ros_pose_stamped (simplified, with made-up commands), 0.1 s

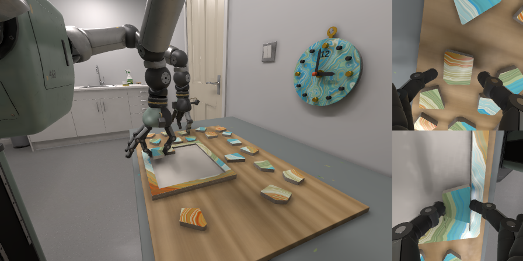R 339 49 61, -10 0 -99, -99 -4 10, 33, tips 0 -27 145, 23 91 137, 0 24 147, -23 91 137. L 507 290 49, -1 0 -100, 22 -98 0, 56, tips 0 38 145, 23 -99 132, 0 -36 147, -23 -99 132. Base. Camera 268 -501 305, 34 89 -31, 93 -36 -2
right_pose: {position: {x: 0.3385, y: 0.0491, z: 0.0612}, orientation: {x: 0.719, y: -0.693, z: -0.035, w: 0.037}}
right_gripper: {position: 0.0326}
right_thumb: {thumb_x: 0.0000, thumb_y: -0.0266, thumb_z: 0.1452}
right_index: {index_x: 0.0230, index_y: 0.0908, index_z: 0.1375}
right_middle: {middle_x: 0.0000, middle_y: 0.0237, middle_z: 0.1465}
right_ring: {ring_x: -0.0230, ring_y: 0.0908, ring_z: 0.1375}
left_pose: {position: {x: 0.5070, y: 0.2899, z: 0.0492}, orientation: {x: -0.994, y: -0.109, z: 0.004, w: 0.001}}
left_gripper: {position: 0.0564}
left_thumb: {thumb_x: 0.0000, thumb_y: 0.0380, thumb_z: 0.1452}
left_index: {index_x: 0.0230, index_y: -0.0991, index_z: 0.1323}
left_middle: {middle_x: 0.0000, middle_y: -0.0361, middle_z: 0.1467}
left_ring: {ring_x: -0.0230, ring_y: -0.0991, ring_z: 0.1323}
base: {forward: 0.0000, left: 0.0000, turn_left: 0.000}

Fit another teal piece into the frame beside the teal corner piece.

right_pose: {position: {x: 0.3365, y: 0.0489, z: 0.0580}, orientation: {x: 0.718, y: -0.694, z: -0.032, w: 0.037}}
right_gripper: {position: 0.0177}
right_thumb: {thumb_x: 0.0000, thumb_y: -0.0225, thumb_z: 0.1443}
right_index: {index_x: 0.0230, index_y: 0.0909, index_z: 0.1374}
right_middle: {middle_x: 0.0000, middle_y: 0.0185, middle_z: 0.1450}
right_ring: {ring_x: -0.0230, ring_y: 0.0909, ring_z: 0.1374}
left_pose: {position: {x: 0.5070, y: 0.2900, z: 0.0492}, orientation: {x: -0.994, y: -0.109, z: 0.004, w: 0.001}}
left_gripper: {position: 0.0569}
left_thumb: {thumb_x: 0.0000, thumb_y: 0.0381, thumb_z: 0.1452}
left_index: {index_x: 0.0230, index_y: -0.1037, index_z: 0.1277}
left_middle: {middle_x: 0.0000, middle_y: -0.0362, middle_z: 0.1467}
left_ring: {ring_x: -0.0230, ring_y: -0.1037, ring_z: 0.1277}
base: {forward: 0.0000, left: 0.0001, turn_left: 0.000}
